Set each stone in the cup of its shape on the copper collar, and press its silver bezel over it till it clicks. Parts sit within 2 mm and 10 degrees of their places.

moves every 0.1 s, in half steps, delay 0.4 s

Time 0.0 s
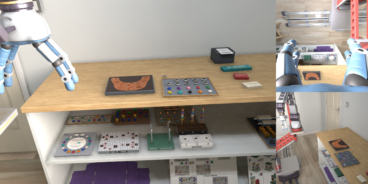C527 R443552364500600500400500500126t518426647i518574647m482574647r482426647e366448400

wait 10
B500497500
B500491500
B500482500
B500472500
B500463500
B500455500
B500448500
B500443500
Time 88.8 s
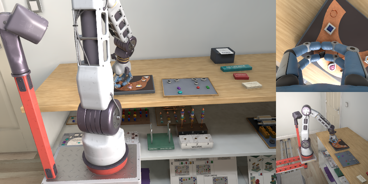C527 R470625518479594527579500562000t518491628i518506627m482513631r482487631e465504432

R500504500
hold
hold
R500502500t500498501i500502501m500493496r500507496
R500504500t500492502i500509502m500501498r500499498
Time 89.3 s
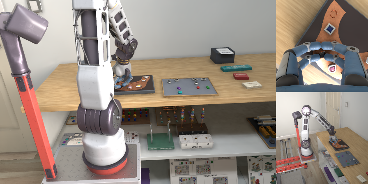C527 R470626519477593529579500562000t518491628i518506627m482513631r482487631e465504433

R500502500t500486504i500517503m500510499r500491499
R500498500t500486502i500518503m500513500r500488500
R500488500t500491501r500489501
R504476501500502500500
R528466508500518500500
R556462518500536500500
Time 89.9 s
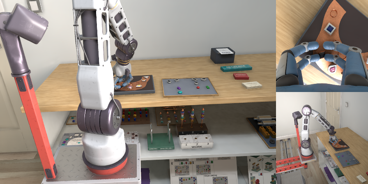C527 R470626519477593529579500562015t518483630i518514629m482515630r482485629e465504433

R584474528500552498500
R604490533498566499500
R612500533498572500500
R614500533500574498500
R614502531500572498500
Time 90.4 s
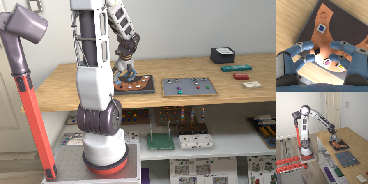C527 R478619521483593533589500546036t518474631i518526631m482526630r482474630e465504429

R614502531500572498500
R616502530500574498500
R616502530500574498500
R614514529498572499500
R611526526498570500500
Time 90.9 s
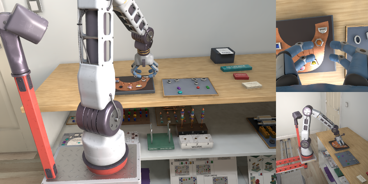C527 R510618529506593535598501481036t518474631i518526631m482526630r482474630e472505440

R595536521500562500500
R574536518500550498500
R544530512500530498500
R522522505500514498500
hold
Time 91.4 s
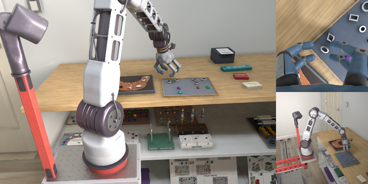C527 R539621535524594524569501428036t518474631i518526631m482526630r482474630e482510453

R500504500
R500502500500500500500
hold
R500502500t500503500i500498500m500498500r500501500
R500508500t500507500i500495500m500495500r500505500
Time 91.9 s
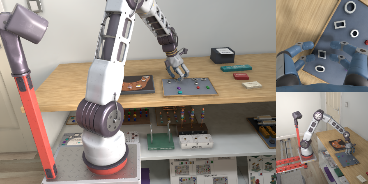C527 R550627537530594517548500412036t518474631i518526631m482526630r482474630e488515462

R500516500t500510500i500492500m500492500r500508500
R500512500t500510499i500490500m500490500r500511500
Rt500508500i500489500m500489500r500511500
Rt500505500i500495500m500495500r500505500
Rt500499500i500496500m500500499r500499500
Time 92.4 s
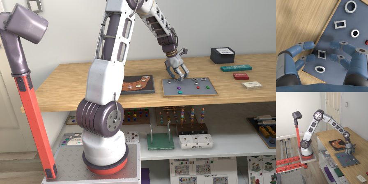C527 R550628538530594517548500412031t518477631i518524631m482524630r482475630e489515462

Rt500501500i500498500r500499499
Rt500498499i500498499m500496498r500504498
Rt500501498i500495497m500492497r500508497
hold
R500490500
R496476499i500499500
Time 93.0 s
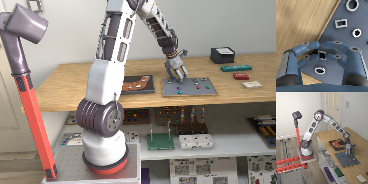C527 R550630538530594517548500412008t518488631i518512631m482517631r482483631e489516463

R476464493500496500500
R450458487500492500500t500501499i500499499m500492496r500509496
R421458479500488500500i500498499m500491496
R401468474498484500500t500502499i500497498m500490495r500510495
R395482471498482500500m500489495r500511495
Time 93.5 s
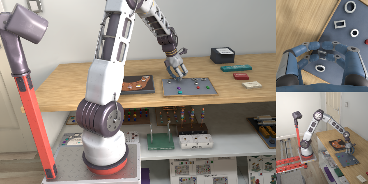C527 R548625537530594517549500413004t518488629i518508628m482516631r482484631e487514460

R392494470500482502500t500502500i500497499r500512494
R392500470500484502500t500502500i500497499m500487494r500513494
R392500470500484500500t500502499m500487493r500514493
R393500472499482502500i500497498m500486492r500514492
R392500470499482502500t500499500i500502500m500491495r500509495
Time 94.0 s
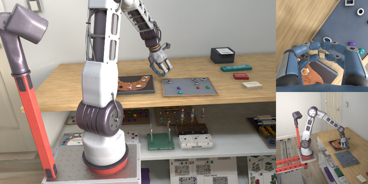C527 R522618531527594521561500421000t518490628i518505627m482516631r482484631e473507446

R392502470500482502500t500496502i500506503m500495498r500505498
R395502471500482502500
R408510476499486502500t500500501i500501501m500492496r500508496
R426518480499488502500t500504498i500494496m500487493r500513493
R454522488t500505497i500492495m500486492r500514492
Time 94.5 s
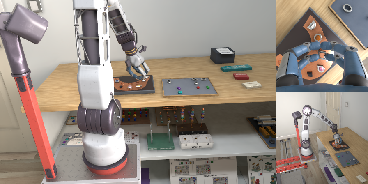C527 R492618523524594526573500432001t518489628i518506627m482516631r482484632e464504432

R478520495500496500500
R491512498i500497499
Rt500499501i500502502m500491496r500509495
R500500500t500496503i500506504m500495498r500505498
Rt500496502i500506503
